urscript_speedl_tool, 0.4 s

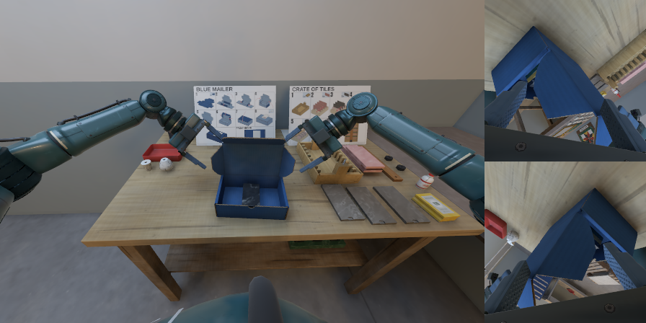R 160 290 415, -70 72 2, 56 56 -61, 94. L -94 289 428, 71 71 -5, 61 -58 54, 94. Base. Head 6 37. Camera 455, 0 60 80, 100 0 0

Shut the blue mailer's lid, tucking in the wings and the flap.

speedl(in_tool([-0.029, -0.045, 0.052, 0.00, 0.00, 0.00]), a=5) # right
rq_move(36) # right
speedl(in_tool([-0.031, 0.044, 0.052, 0.00, 0.00, 0.00]), a=5) # left
rq_move(37) # left
set_base([0.000, 0.000, 0.000])
set_head([0.00, 0.00])
